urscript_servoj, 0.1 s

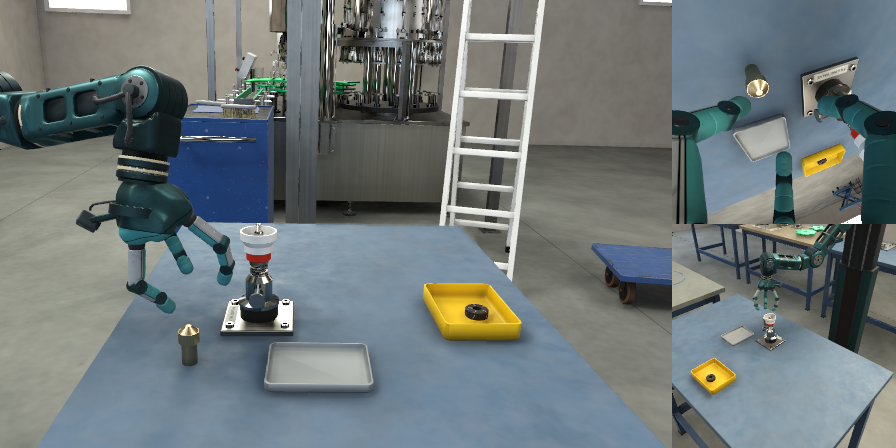R joints 24 35 67 -17 -104 -71, 563 -191 117, 35 23 -91, 64 65 41, 72, tips 0 -44 152, 39 23 153, -38 22 152. Torso joints 807. Base. Camera 646 -929 416, 14 95 -28, 99 -14 3
servoj([0.4179, 0.6185, 1.1692, -0.2900, -1.8109, -1.2345])
rq_move(130)
set_thumb([0.000, -0.044, 0.152])
set_index([0.039, 0.023, 0.153])
set_middle([-0.038, 0.022, 0.152])
set_torso([0.807])
set_base([0.000, 0.000, 0.0000])

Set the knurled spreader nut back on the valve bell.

servoj([0.4071, 0.6974, 0.9869, -0.3609, -1.7575, -1.3739])
